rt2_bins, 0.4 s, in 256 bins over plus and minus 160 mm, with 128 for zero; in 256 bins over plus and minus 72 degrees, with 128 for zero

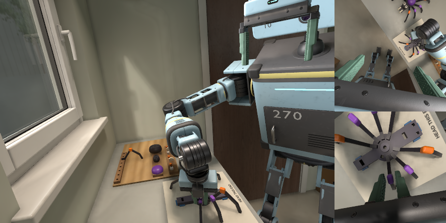R 490 -217 838, -22 -13 -97, -51 86 0, 22. L 431 -33 1272, 0 0 -100, 0 -100 0, 110. Base. Camera 888 70 1290, -69 -68 -27, -67 73 -12

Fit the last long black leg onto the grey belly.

0 126 116 160 128 128 115 205 128 128 128 128 128 128 0 128 128 128
